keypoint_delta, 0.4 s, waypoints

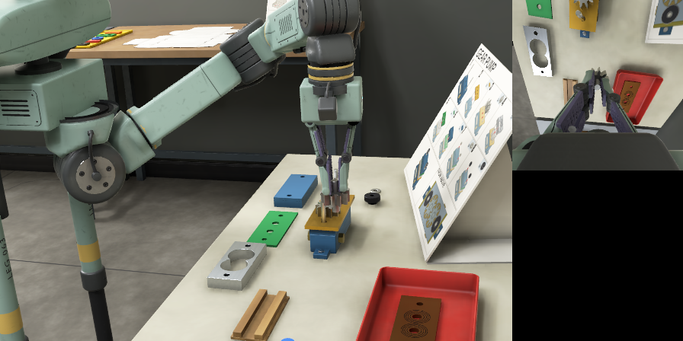R 90 382 1012, 0 100 -1, 98 -1 -17, 9. Base. Camera 1406, -2 34 94, 100 7 0

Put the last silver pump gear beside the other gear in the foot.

R506480594508499501490500502 B500500500
